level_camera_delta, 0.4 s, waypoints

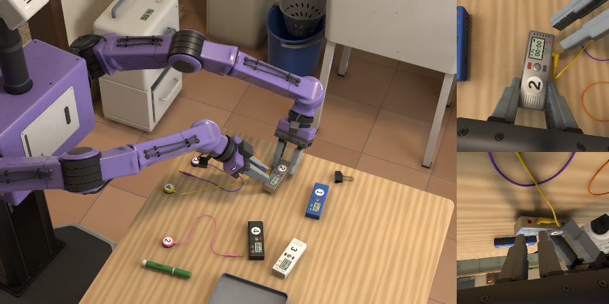R 117 1474 1301, 73 69 3, -4 0 100, 19. L 180 1503 1356, -27 85 -46, -86 0 50, 37. Camera 1530, 1 73 68, 100 -2 0

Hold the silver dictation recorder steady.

R500500500 L484492505500462500463
